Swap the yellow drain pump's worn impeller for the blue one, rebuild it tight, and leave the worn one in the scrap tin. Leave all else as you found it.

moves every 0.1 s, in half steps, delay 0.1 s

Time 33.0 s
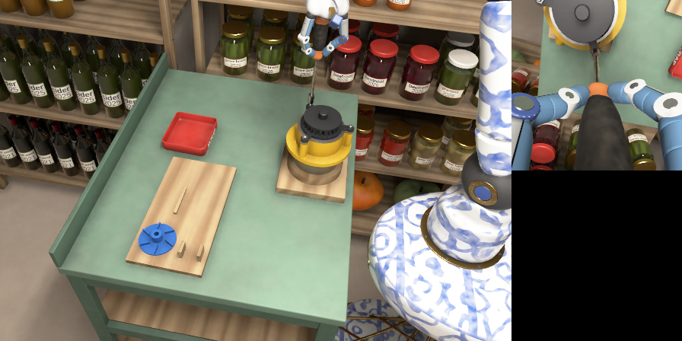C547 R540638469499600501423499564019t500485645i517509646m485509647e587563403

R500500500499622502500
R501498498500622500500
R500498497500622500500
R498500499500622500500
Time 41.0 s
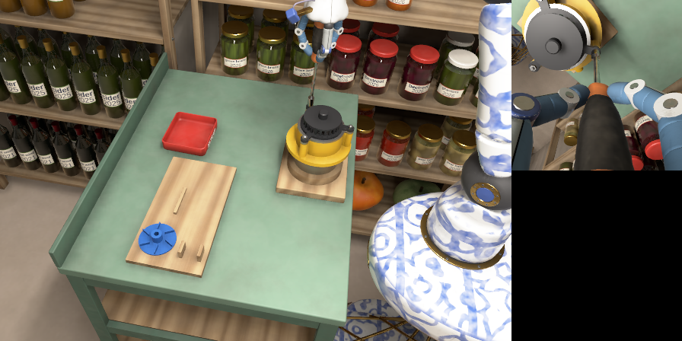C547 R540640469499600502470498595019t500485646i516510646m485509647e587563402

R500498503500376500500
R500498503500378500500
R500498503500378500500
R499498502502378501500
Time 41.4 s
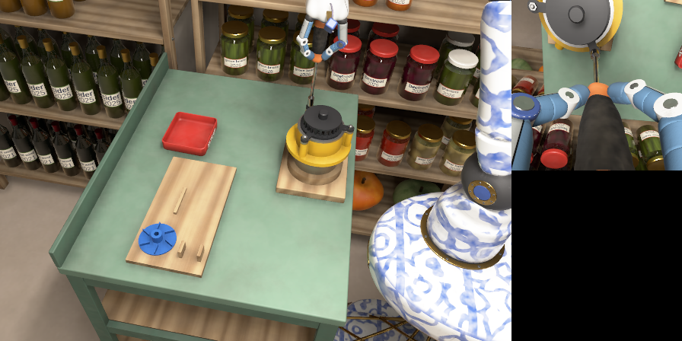C547 R540640470498600500407498536019t500485646i516510646m485509647e588563404

R499498502502378501500
R499498502501378498500
R497498500501376498500
R497498500500378500500
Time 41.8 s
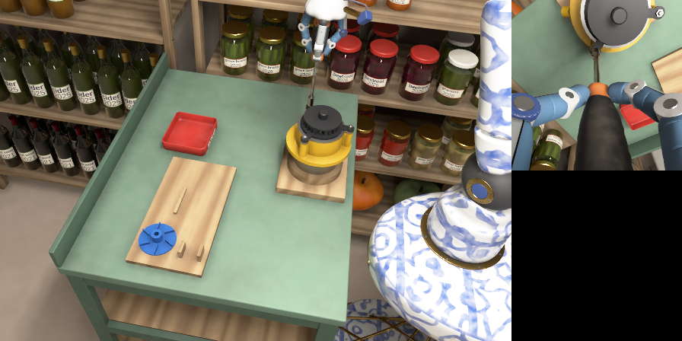C547 R540640470498600498414498449019t500485646i516510646m485509647e588564406

R498498499500378500500
R498498499500378500500
R498496499500386500500
R500490500500428500500i474488483m527492484
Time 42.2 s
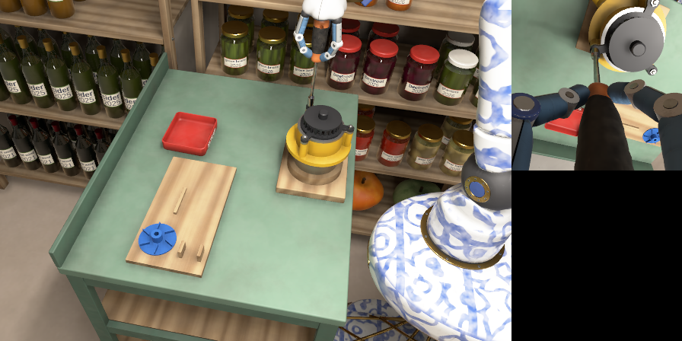C547 R539639470500600497483497401019t500485646i516510646m485509647e589564408

R500486500502480501500
R500488500502544501500
R503492500500594500500
R503496500497618500500
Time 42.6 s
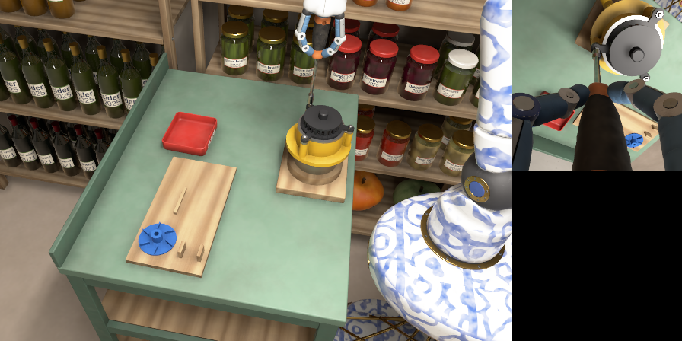C547 R540637470499600498462498408019t500485646i517509646m485509646e589564407

R502498501499622502500
R502500501500622500500
R501500498500622500500
R503500497499622502500
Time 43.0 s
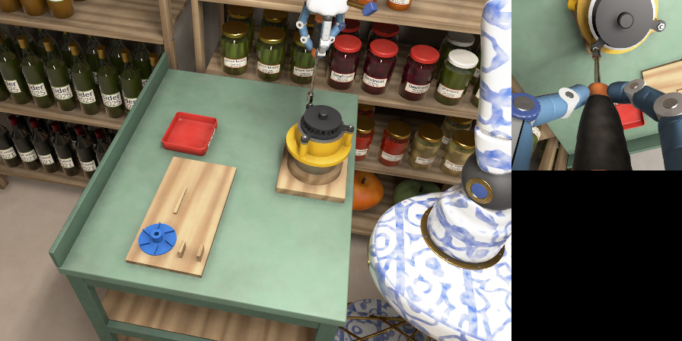C547 R540637470498600499404497471019t500485646i517509646m485509646e588563405

R503498497499622502500
R501498498498622499500
R500498497498622499500
R500500497500622500500
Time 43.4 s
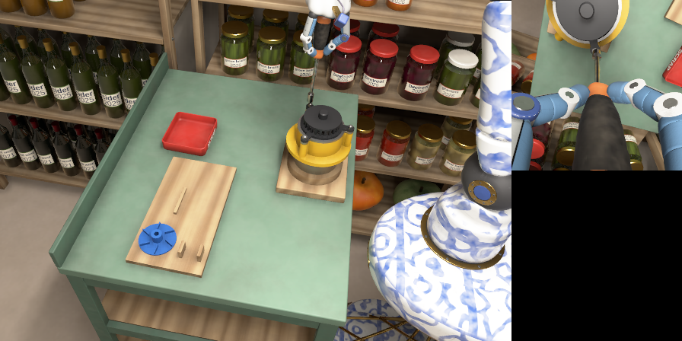C547 R540637469498600501418498557019t500485646i517509646m485509646e587563403

R501500498500622500500
R501498498499622502500
R498498499499624502500
R497498497500622500500
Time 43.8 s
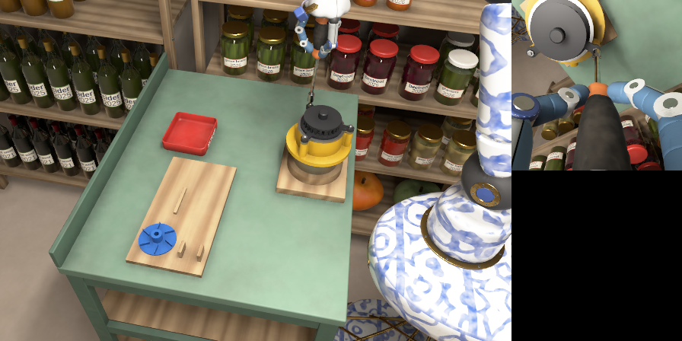C547 R540637469499600502493498600019t500485646i517509646m485509646e586563401

R497500497500622500500e494502501
R497500500500622500500t501512494i473490483
R499500502500622500500
R497498500500624500500t501512494m526491485
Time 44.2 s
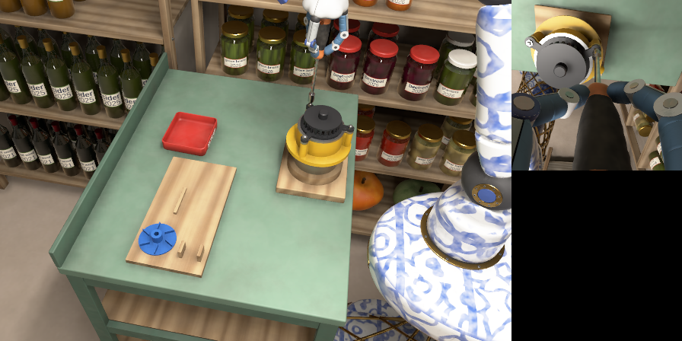C547 R540637469502600502573498568019t500485646i517509646m485509646e584563401

R498498499500622500500
R500500500500622500500
R499500502500614500500
R499500502500574500500
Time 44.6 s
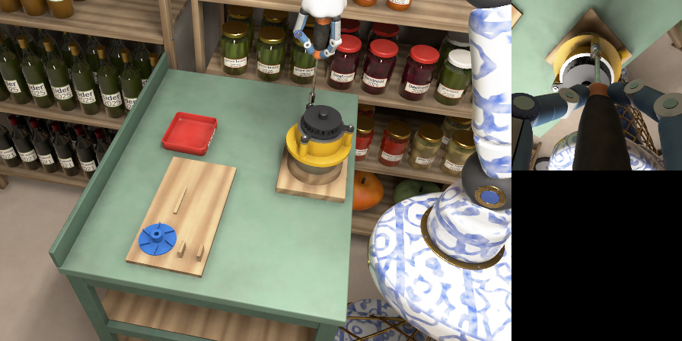C547 R539637469503600499599497488019t500485646i516510646m485509647e581564401

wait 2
R500498500500500500500
hold
R500500500
R500508500
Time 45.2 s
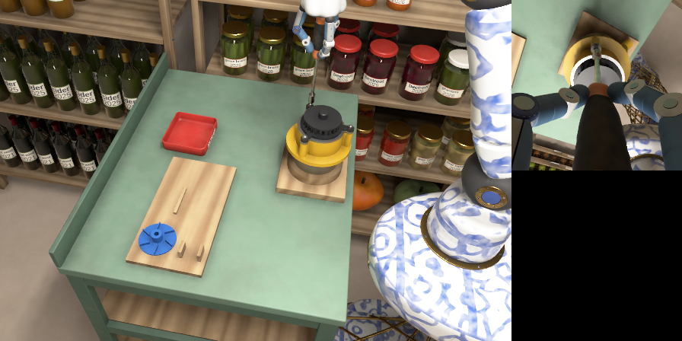C547 R539637469503600499597497475019t500485646i516510646m485509647e580565401

R499514502499492502500
R500512500499450502500
R501504498502406501500
R503500497503382500500
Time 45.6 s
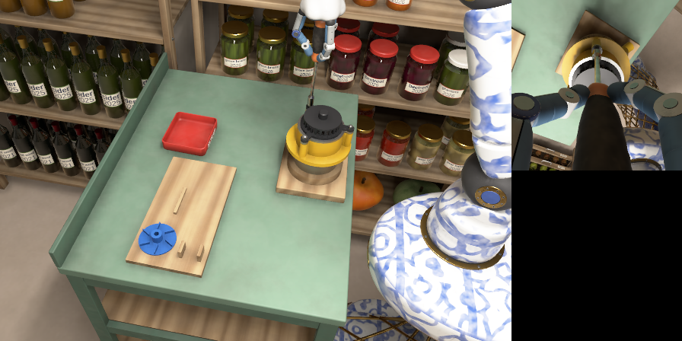C547 R539639469502600499600498499019t500485646i516510646m485509646e581564401

R503500500501378498500
R502500501500378500500
R502498501500378500500
R501498498500378500500
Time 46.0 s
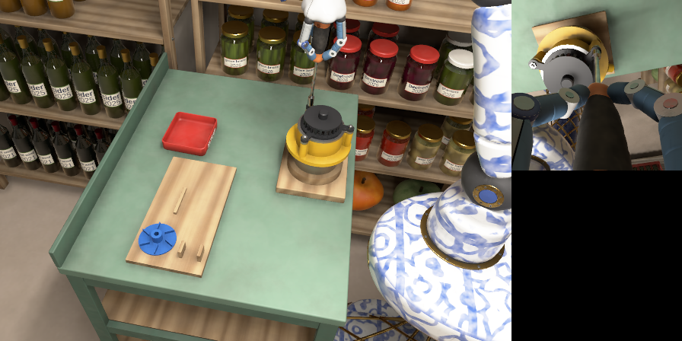C547 R540640469501600502564498577019t500485646i516510646m485509647e584563401

R501498498500378500500
R502498501500376500500
R503498503501378498500
R500498503503378500500
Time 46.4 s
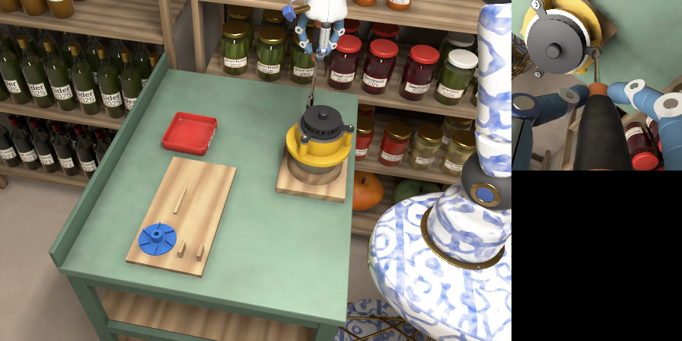C547 R540640469500600502480498598019t500485646i516510646m485509647e586563402

R500498503502378501500
R502498501500378500500
R500498500500376500500
R499498502500376500500
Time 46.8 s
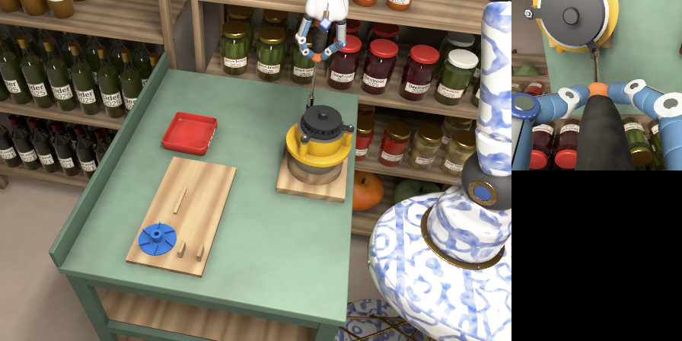C547 R540640470498600501411497546019t500485646i516510646m485509647e588563403

R499498502501378498500
R499498502501378498500
R497498500500378500500
R497500500500378500500
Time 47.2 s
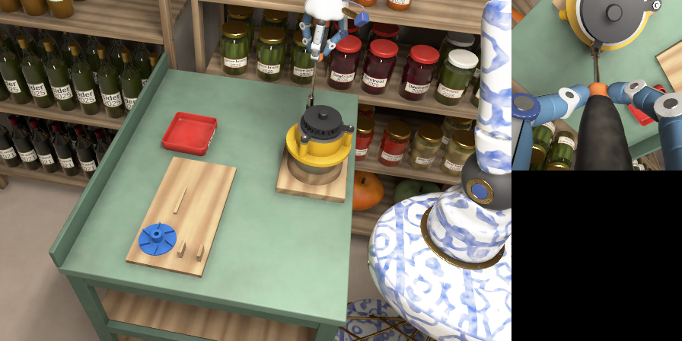C547 R540639470498600499409498460019t500485646i516510646m485509647e588564406

R499500502500378500500
R500500500502378501500
R498498499502386501500
R498492499501428498500
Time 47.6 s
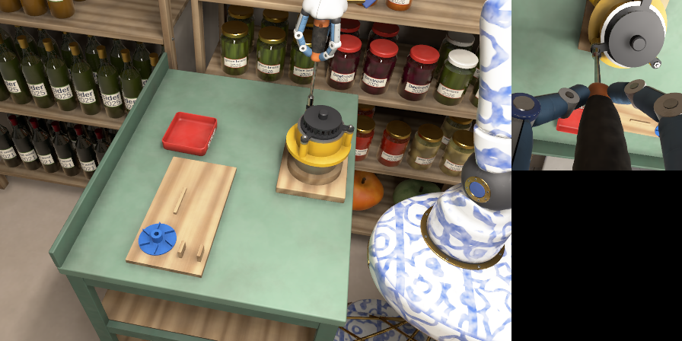C547 R540639470499600497474497404019t500485646i516510646m485509647e589564408

R500486500501480498500
R500488500500544500500
R503492500499594502500
R502496501499618502500
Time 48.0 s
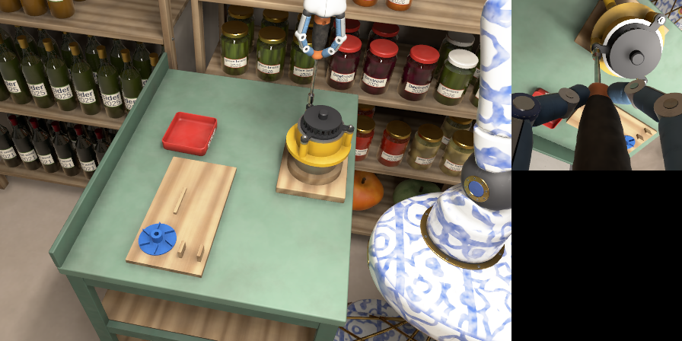C547 R539637470499600498472497404019t500485646i516510646m485509647e589564407

R500498500500622500500
R501498498500622500500
R503500500500622500500
R503500500499622502500e504496495
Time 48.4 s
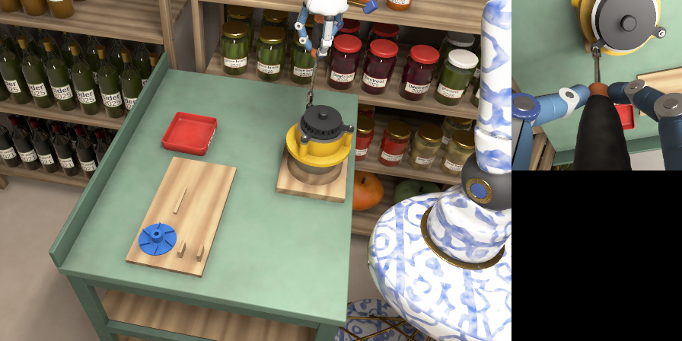C547 R540637470498600500408498461019t500485646i516510646m485509647e588563404

R501498498499622502500
R501498498499622502500
R500498497499622502500
R500500497500622500500
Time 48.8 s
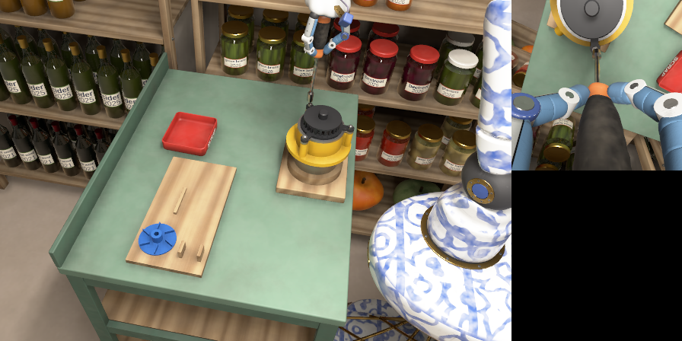C547 R540637470498600501412497547019t500485646i516510646m485509647e588563403

R500500497498624499500
R498500499499622502500
R498498499499622502500
R498498499499622502500
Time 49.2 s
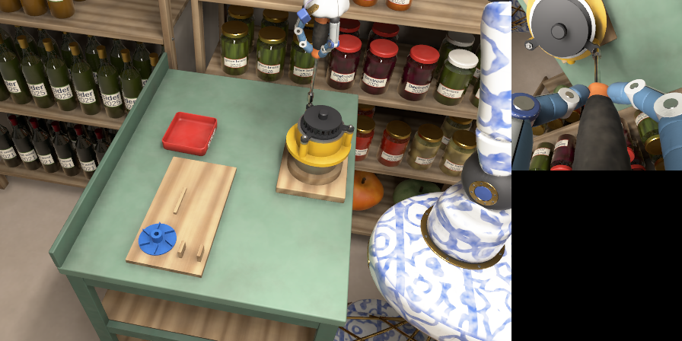C547 R540637469500600502482498598019t500485646i516510646m485509647e586563402

R498498499500622500500
R498500499500622500500
R500500500500622500500
R499500502500622500500
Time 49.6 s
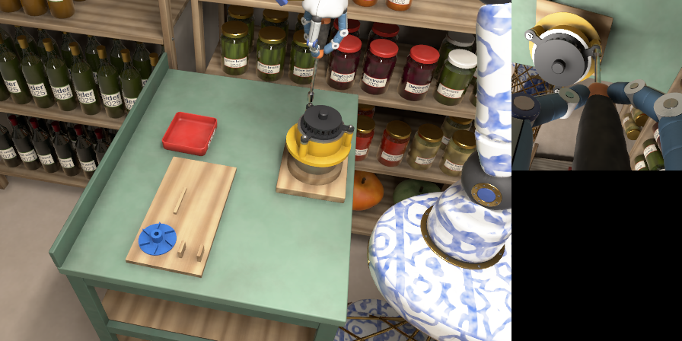C547 R540637469502600502565498576019t500485646i516510646m485509647e584563401

R497498500500624500500
R497498500499624502500
R499498502499614502500
R502500501500572500500
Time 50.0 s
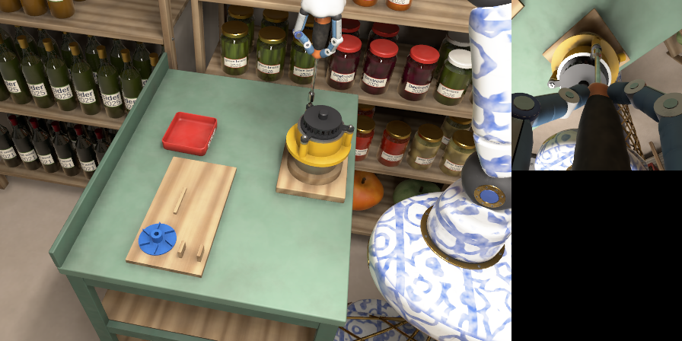C547 R539637469502600499600498497019t500485646i516510646m485509647e581564401

R500500500
R500498500500504500500
hold
R500500500500500500500t501511495
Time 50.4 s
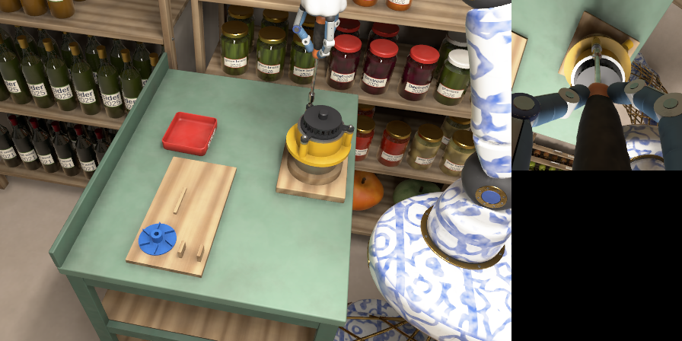C547 R539637469502600499597498475019t500485646i516510646m485509647e580564401

R498508499
R498516499500492500500
R500512500500450500500
R503504500500406500500
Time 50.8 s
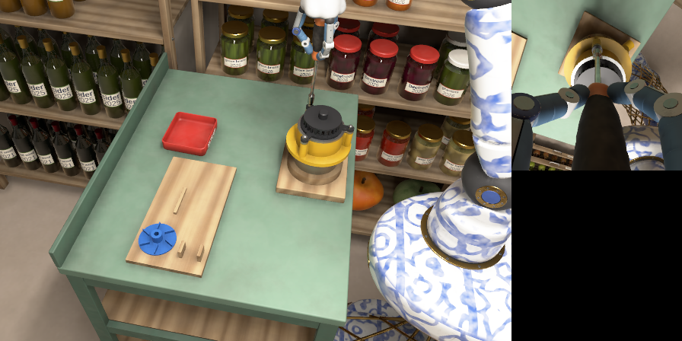C547 R539639469502600499598498481019t500485646i516510646m485509647e580564402

R504500498500384500500
R501500498500378500500
R500500500500378500500
R503498500501378498500
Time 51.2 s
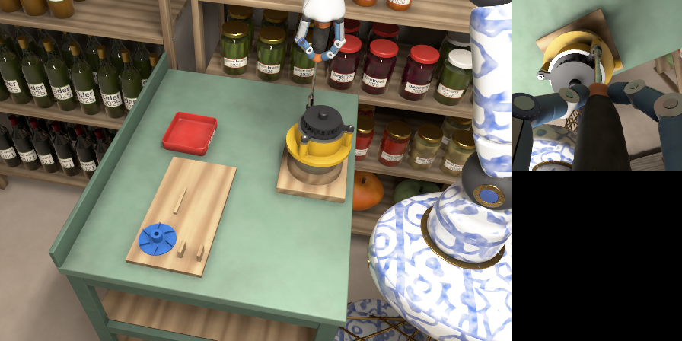C547 R539640469502600500579498561019t500485646i516510646m485509647e583564402

R503498500501378498500
R502498501500378500500
R502498501500378500500
R502498501500376500500
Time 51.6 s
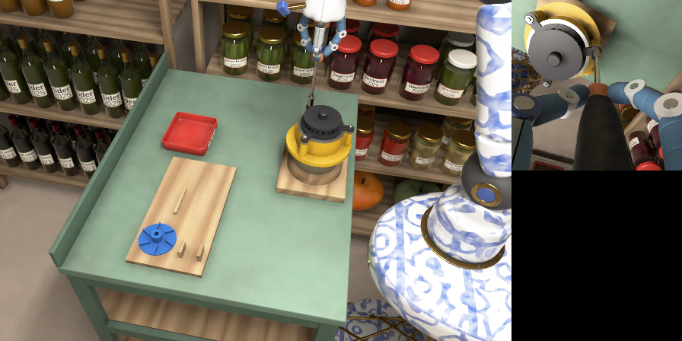C547 R540640469501600502503498600019t500485646i516510646m485509647e586563402

R500498500500378500500
R500498503500378500500
R500498503502378501500
R500498500502378501500
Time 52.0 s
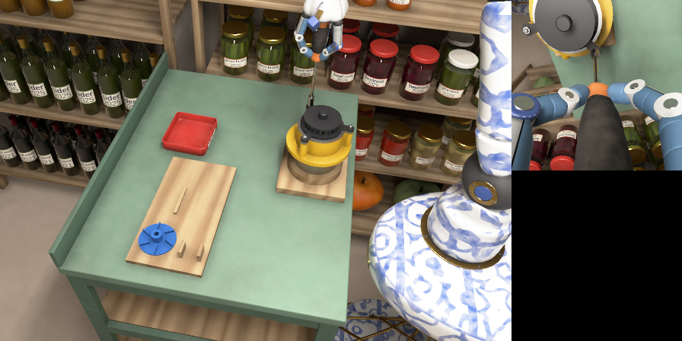C547 R540639470499600502424498565019t500485646i516510646m485509647e588563403

R500498500501378498500
R499498502501376498500
R499498502500376500500
R499498502500378500500
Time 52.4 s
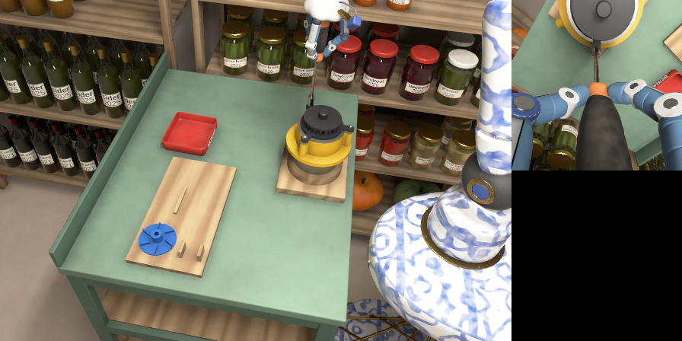C547 R540639470498600500402498481019t500485646i516510646m485509647e589563405

R499498502502378501500
R500500500502378501500e510504513
R500500500501378498500
R498498499501386498500
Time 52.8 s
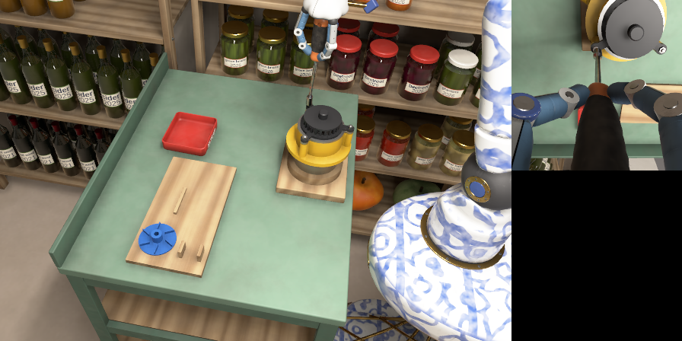C547 R540639470498600498454497412019t500485646i516510646m485509647e590564407

R497492500500428500500
R500486500500480500500
R501486498500544500500
R501492498500594500500
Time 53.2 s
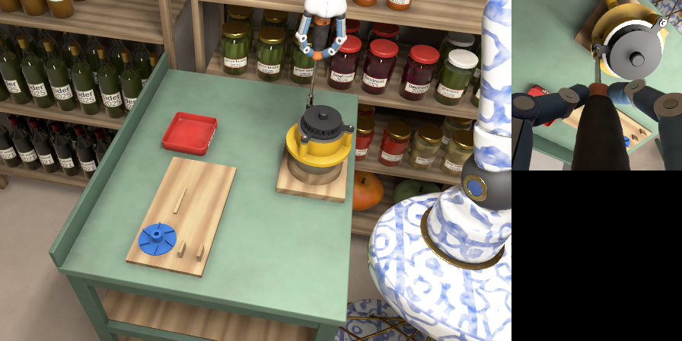C547 R539638470499600498490497401019t500485646i516510646m485509647e590564408

R501496498500618500500
R502500501500622500500
R502500501499622502500
R501500498499624502500
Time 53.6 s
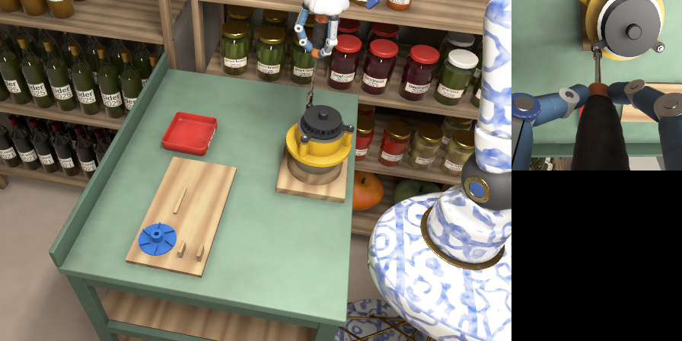C547 R540637470498600499419498442019t500485646i516510646m485509647e589563405

R501498498500622500500
R501498498500622500500
R501498498499622502500
R501498498499622502500
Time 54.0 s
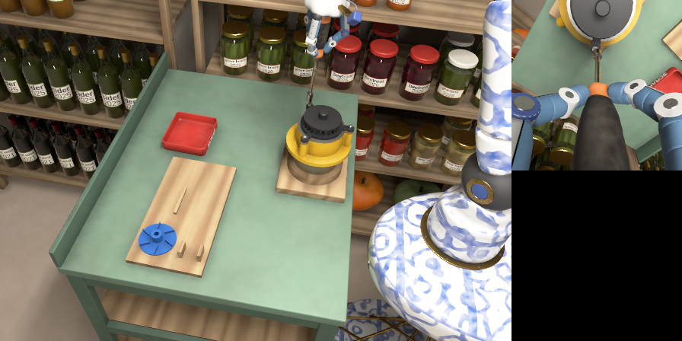C547 R540637470498600502404498526019t500485646i516510646m485509647e589563403

R500500497500622500500
R498500499500622500500
R498500499499622502500
R498498499499622502500
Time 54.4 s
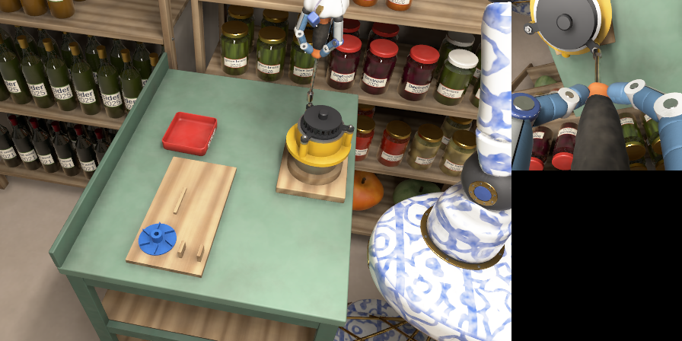C547 R540637469500600503460498592019t500485646i516510646m485509647e587563402

R498498499499624502500
R498500499500624500500
R500500500500622500500
R500498500500622500500
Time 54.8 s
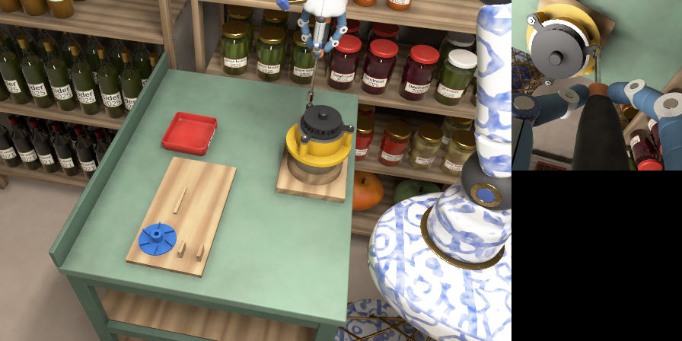C547 R540637469502600502547498588019t500485646i516510646m485509647e584564402

R499498502499622502500
R497500500499622502500e492502504
R499500502500622500500t501512494i474489484
R500498500500614500500
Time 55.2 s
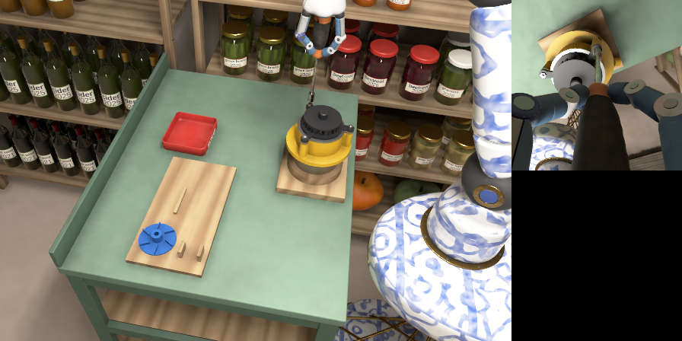C547 R539637469502600499598498519019t500485646i516510646m485509647e582564402

R500498500500572500500
R500500500500528500500
hold
hold
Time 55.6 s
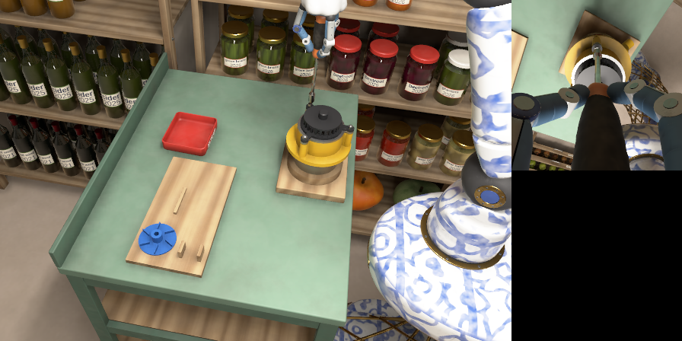C547 R539637469502600498597498475019t500485646i516510646m485509647e581564402

R500508500500524500500
R500514503500538500500
R502512501500486500500
R501504498500418500500
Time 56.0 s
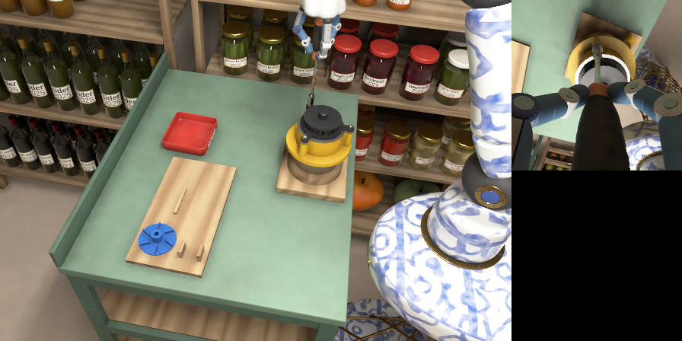C547 R539639469502600498592498462019t500485646i516510646m485509647e580565402

R501500498500384500500
R500500500500378500500
R501498498500378500500
R501498498500378500500
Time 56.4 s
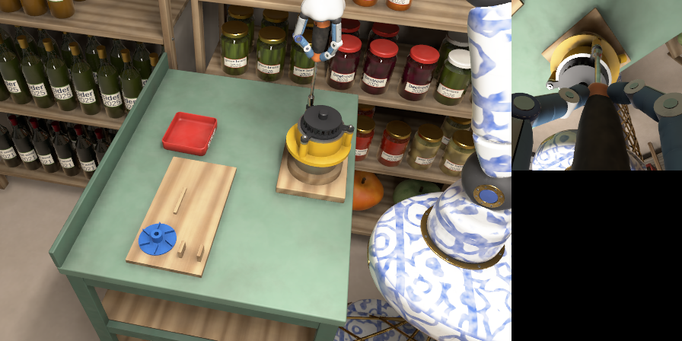C547 R539639469502600499591498541019t500485646i516510646m485509647e583564402

R503498500502378501500
R502498501502378501500
R503498500501378498500
R500498500501378498500
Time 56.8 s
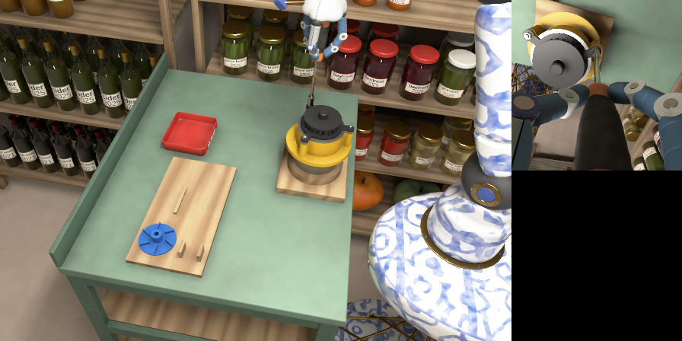C547 R540639469501600502525498597019t500485646i516510646m485509647e585563402

R500498500500378500500
R502498501500378500500
R502498501501376498500
R500498500501378498500
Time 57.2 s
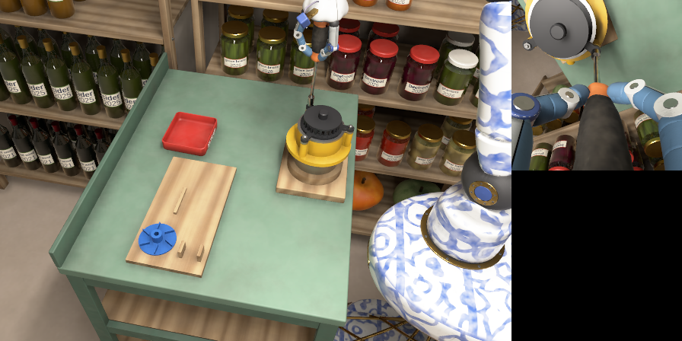C547 R540639469500600502440498580019t500485646i516510646m485509647e587563403

R499498502500378500500
R500498503500378500500
R500498503500378500500
R500498500501376498500
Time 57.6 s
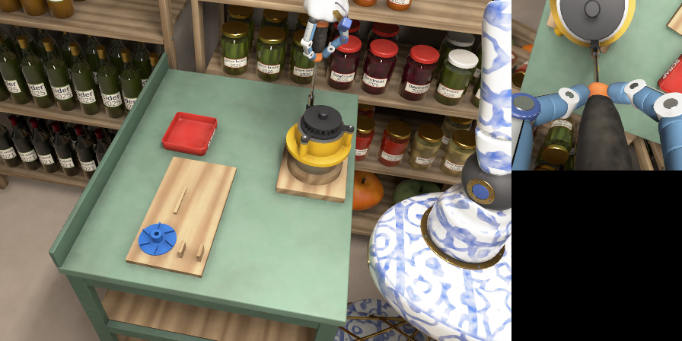C547 R540639470498600501400498504019t500485646i516510646m485509647e589563404

R499498502503376500500
R499498502500376500500
R498498499500378500500
R498500499500378500500
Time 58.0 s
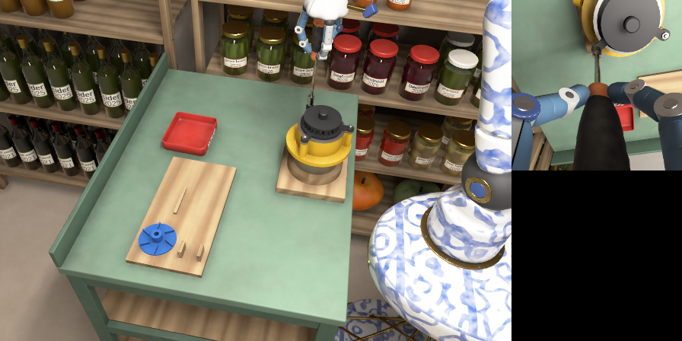C547 R540639470498600499435498424019t500485646i516510646m485509647e590563406

R498498499501378498500e510502516
R500498500501386498500
R500498500500428500500
R500500500500472500500
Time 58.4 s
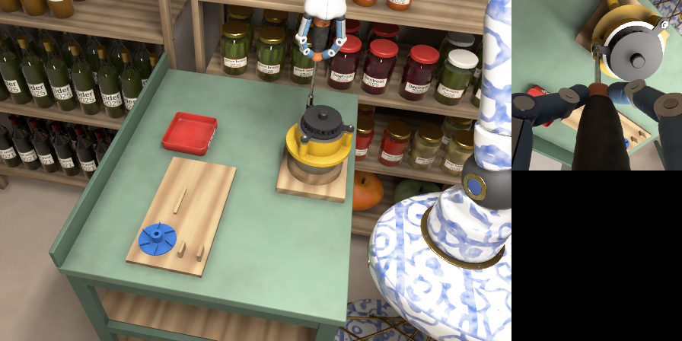C547 R540639470499600498513498401019t500485646i516510646m485509647e591564409

hold
hold
R500498500
R500494500
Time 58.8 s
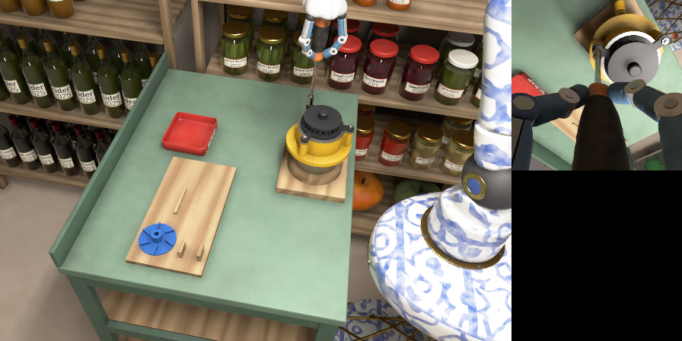C547 R539639470499600498518498402019t500485646i516510646m485509647e591564409

R500490500500504500500
R501490498500528500500
R501494498499554502500
R500498500499568502500
